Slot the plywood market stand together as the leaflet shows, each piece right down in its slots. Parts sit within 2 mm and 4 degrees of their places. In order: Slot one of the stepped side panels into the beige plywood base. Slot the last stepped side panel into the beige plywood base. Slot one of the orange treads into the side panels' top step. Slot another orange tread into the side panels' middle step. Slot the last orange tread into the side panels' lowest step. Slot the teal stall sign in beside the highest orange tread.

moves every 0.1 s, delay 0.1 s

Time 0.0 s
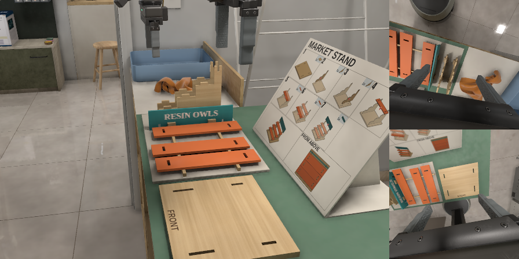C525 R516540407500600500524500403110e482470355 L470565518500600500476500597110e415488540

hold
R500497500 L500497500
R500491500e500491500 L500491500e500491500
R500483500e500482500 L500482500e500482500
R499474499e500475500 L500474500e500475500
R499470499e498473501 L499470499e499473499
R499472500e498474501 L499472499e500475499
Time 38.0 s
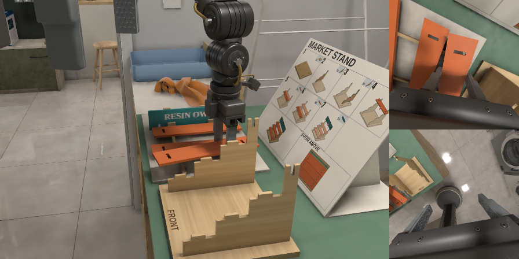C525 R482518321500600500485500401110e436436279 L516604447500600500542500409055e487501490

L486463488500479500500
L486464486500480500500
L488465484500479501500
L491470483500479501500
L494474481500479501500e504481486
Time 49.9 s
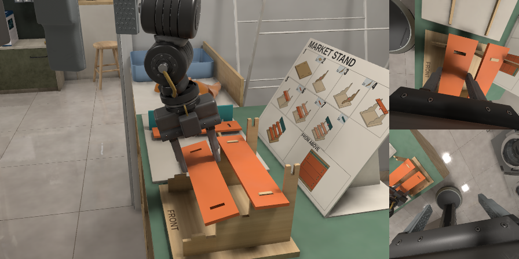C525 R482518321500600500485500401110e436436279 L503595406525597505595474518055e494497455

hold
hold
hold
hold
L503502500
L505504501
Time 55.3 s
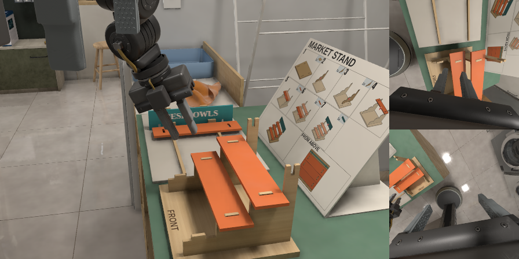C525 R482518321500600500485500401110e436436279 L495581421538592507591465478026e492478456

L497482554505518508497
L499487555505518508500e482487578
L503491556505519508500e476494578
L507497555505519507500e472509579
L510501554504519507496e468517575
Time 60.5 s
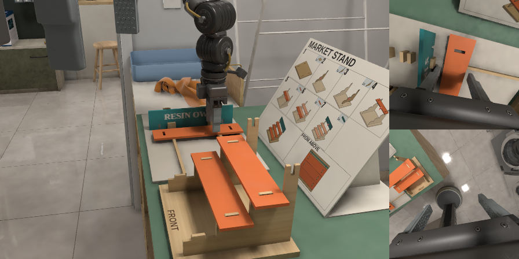C525 R482518321500600500485500401110e436436279 L513613488500600500519500402063e473504514

L500507500
L499503500
hold
L500500500500500500481
hold
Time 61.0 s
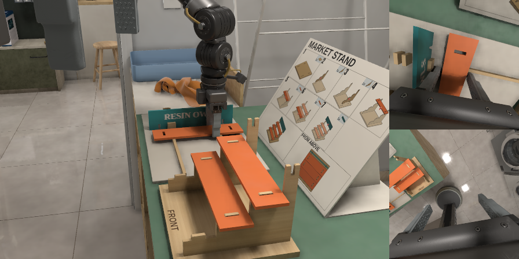C525 R482518321500600500485500401110e436436279 L513615488500600500519500402058e473505513

hold
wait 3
L499488499500497499500
L499477498500494499500
L495469492500488498500
L490469486500482498500
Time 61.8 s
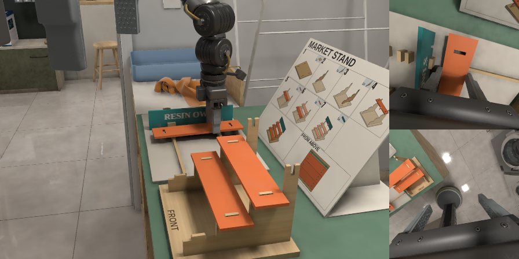C525 R482518321500600500485500401110e436436279 L513610488501600500524500403055e471501516

L484471477500479497500
L479473471500478497500
L475476464499479497500
L472477459499478497500e506491494
L469479455499479497500e512491487
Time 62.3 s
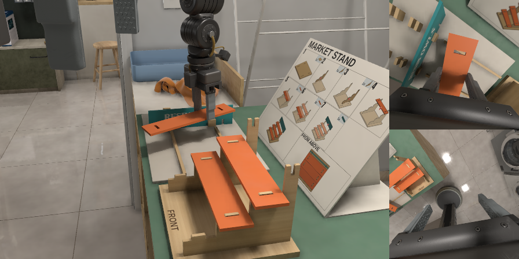C525 R482518321500600500485500401110e436436279 L504597475507600501555497417055e470497518

Re500499500 L468480452499479497500e518491479
L469483450498479497500e523494471
L471486449498478497500e528495461
L474490448498478497500e531494450
Re500498499 L477494447498478496500e533489438
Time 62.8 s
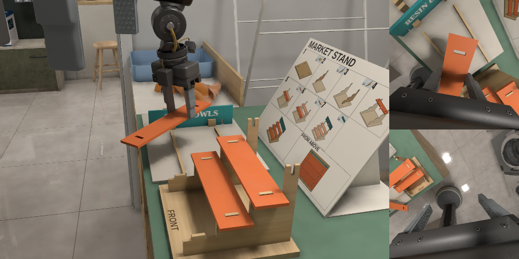C525 R482518321500600500485500401110e436436279 L489588452513599502580491441055e481493503

L481499445497478496500e532492429
L485503444497478497500e527496425
L490509443497478497500e521496422
L495513443497479496500e515501421
L500517445496479496500e510509429
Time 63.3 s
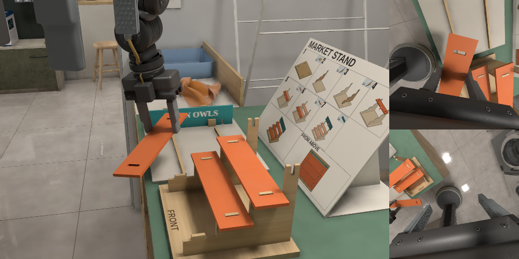C525 R482518321500600500485500401110e436436280 L482590426518598504595484473055e493491467

L503519448496478496500
L508523456495478496500
L513522465495479495500
L517520479496483496500
L517517490497486497500
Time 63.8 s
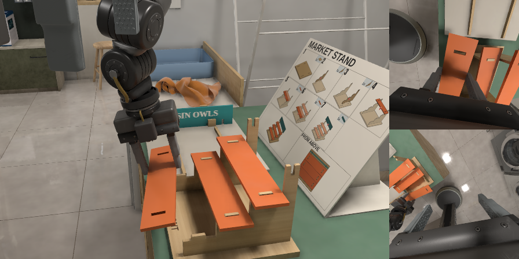C525 R482518321500600500485500401110e436435279 L485599405523597505597476508055e493500446

L512510498498492498500
L505504500
hold
hold
hold
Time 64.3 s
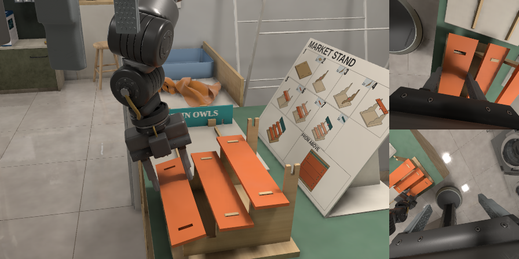C525 R482518321500600500485500401110e436436279 L489603404525597505595475518055e493503446

hold
hold
L503502501
L505503501
L506505501
L505505501
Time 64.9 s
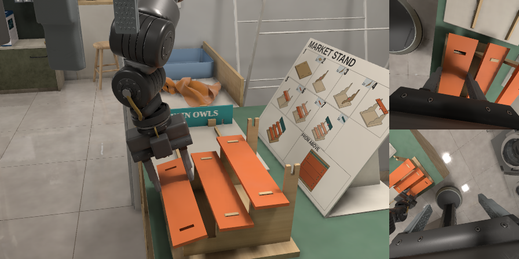C525 R482518321500600500485500401110e436436279 L490604404525597505595475518055e493503447

L503505501
L502505501
L501505501
L500505501
L500503500
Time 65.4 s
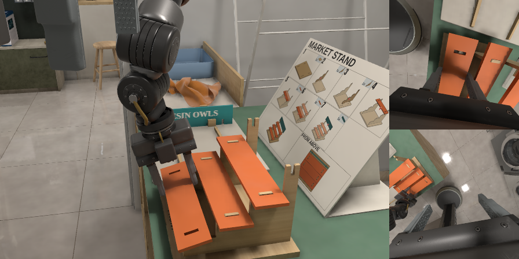C525 R482518321500600500485500401110e436436279 L492606404525597505595475518055e493505448

hold
hold
hold
L500500500500500500515
L500500500500500500506
hold
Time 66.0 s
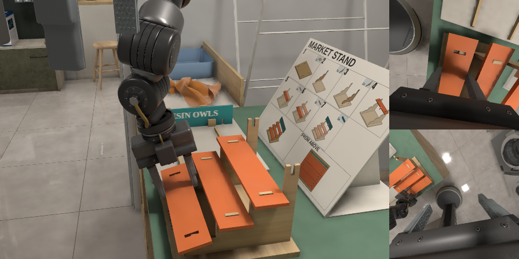C525 R482518321500600500485500401110e436436279 L492607404525597505595475518066e493506448

hold
hold
hold
L500499500500500497500
L499498500501500493500
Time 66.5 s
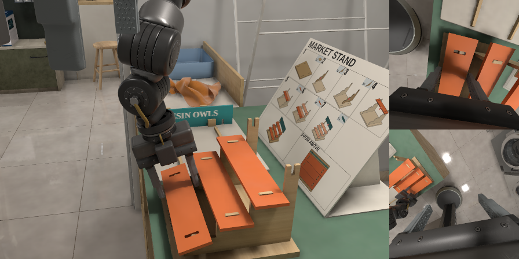C525 R482518321500600500485500401110e436436279 L492607404526596505595474518061e493506447

L498497500502500488500
L497497500503500485500e495497463
L498497499503500485500
L498497499503500487500e493494459
L499497499502500491500
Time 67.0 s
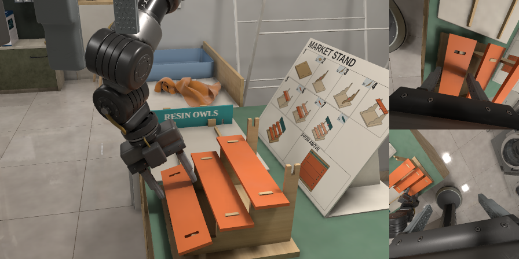C525 R482518321500600500485500401110e436436279 L491606404545589508587454517061e490505433

hold
hold
hold
L500500501500500500489
hold
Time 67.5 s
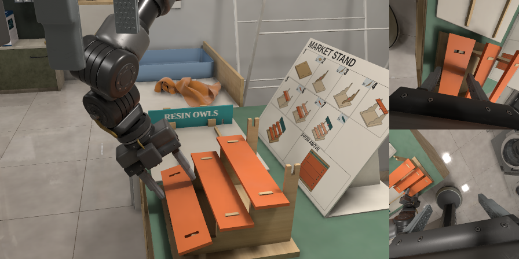C525 R482518321500600500485500401110e436436279 L491605404549587509585450516061e489505429

L499500500
hold
L500500500500500500486
L500500500
hold
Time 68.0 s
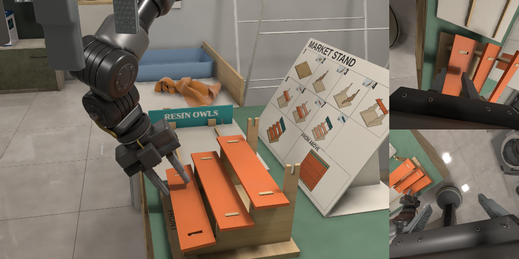C525 R482518321500600500485500401110e436436279 L491605404549587509585450516036e489505429

hold
L498499500e499498497
L495497499e498493491
L494496499e498492490
Le498495493
hold
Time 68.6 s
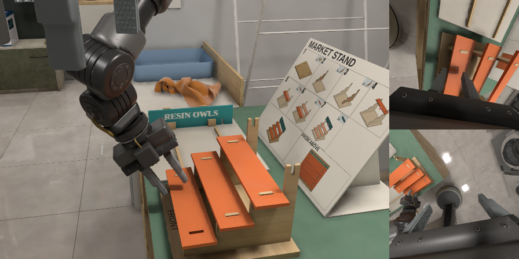C525 R482518321500600500485500401110e436436279 L489604403549587509585450516036e489503426

hold
hold
L502500492500500500503
L504499483500500500507
L505499474
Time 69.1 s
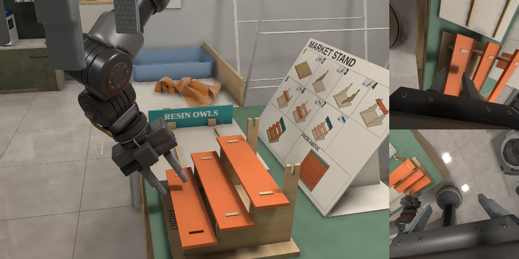C525 R482518321500600500485500401110e436436279 L490604401549587509585450516043e488503424

L506499471500500500504
L507499470
L508499472
L507500478
L507501485
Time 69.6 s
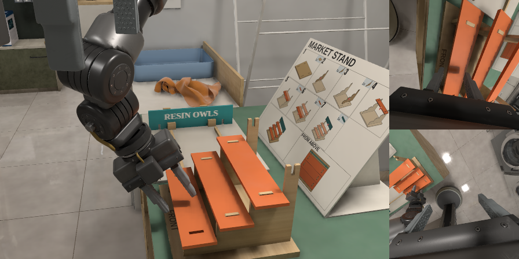C525 R482518321500600500485500401110e436436279 L493604388549587509585450516047e486503417

L505500492
L503500497500500500504
hold
L500500501500500500495
hold
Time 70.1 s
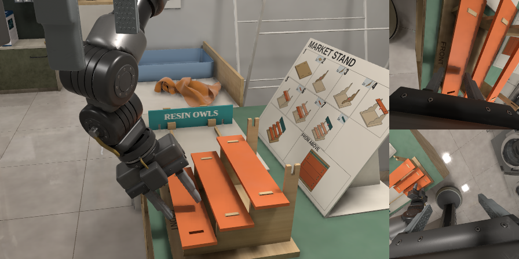C525 R482518321500600500485500401110e436436279 L495604386549587509585450516046e485503417

hold
hold
L500500500500500500494
hold
L499499500
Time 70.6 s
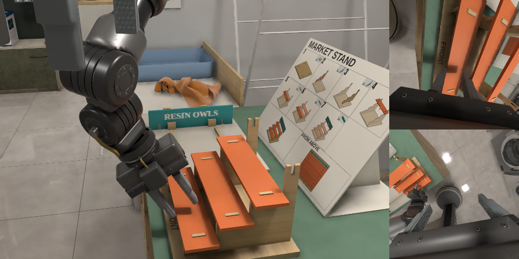C525 R482518321500600500485500401110e436436279 L495604386549587509585450516036e485503417

L496498499
L494496499e498496495
L495497499e498496495
hold
L499500500
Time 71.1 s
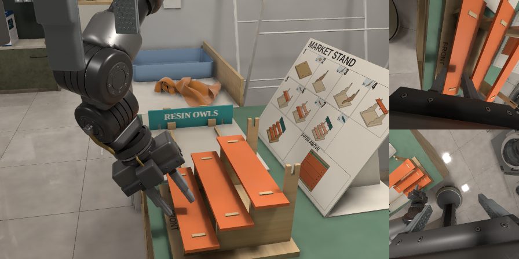C525 R482518321500600500485500401110e436436279 L493603385549587509585450516036e485502415

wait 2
L494492501501502501500
L488483503502505502500
L487477513504510504500
Re500500499 L492477526506514506503e509469521
L497477540508517508500e513465535
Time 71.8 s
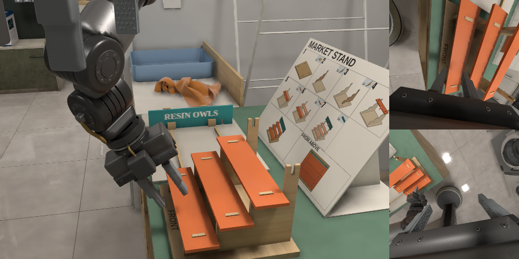C525 R482518321500600500485500401110e436436279 L489597388547588508588453507036e486495419

L500477547508518509500e514465546
L501478552507518509495e514471558
L503478554506517508494e511473564
L504479556506517508500
L505482556506518508496
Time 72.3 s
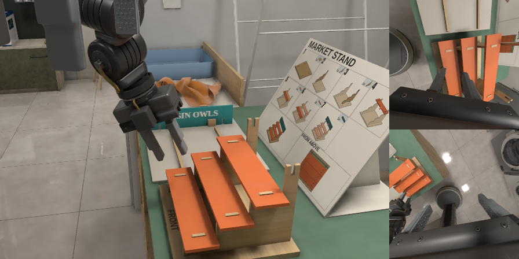C525 R482518321500600500485500401110e436436279 L490586411537593507591465476033e492480445

L506485557505518508500
L508488557505518507500
L511491558504518507500e483499588
L513494558504518507500e477510588
L514498558504518507500e471514585
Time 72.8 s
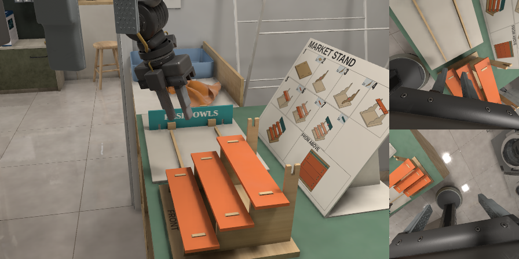C525 R482518321500600500485500401110e436436279 L494580438527596505583479448032e487478486

L515500558504518507503e468511572
L516503557503518506500e465514564
L518504556503518506500e465515556
L518508556502517506496e468516545
L519509556502517506500e473508533
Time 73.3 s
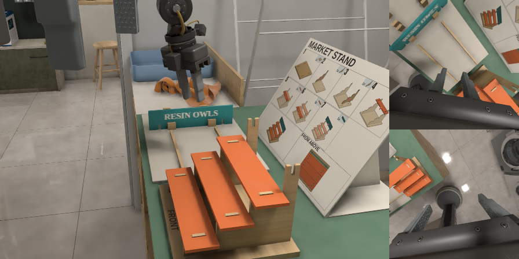C525 R482518321500600500485500401110e436436279 L501581465517598503566491425035e471485516

L519512556502517506500e476512528
L520513555501518506500e481515521
L519516554501519506500
L518519552501519506500
L516522546501519505500
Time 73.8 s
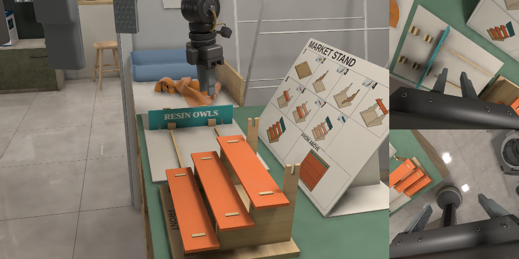C525 R482518321500600500485500401110e436436279 L510587491507600501542498409030e463490525

L513525538500518505500
L509525524500515504500
L504522513500511503500e508516494
L501513504500506502500
L500505501
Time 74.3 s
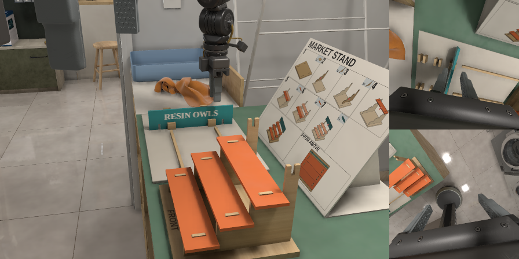C525 R482518321500600500485500401110e436436279 L515598505500600500519500402030e466496522

hold
hold
hold
L500509500
L500517500
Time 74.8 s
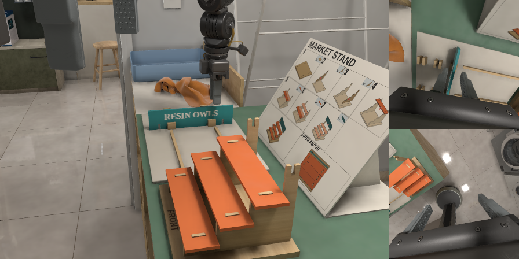C525 R482518321500600500485500401110e436436279 L515599505500600500518500402030e466497522

L500523500
L500522500
L500519500500500499500
L500514499
L500508499
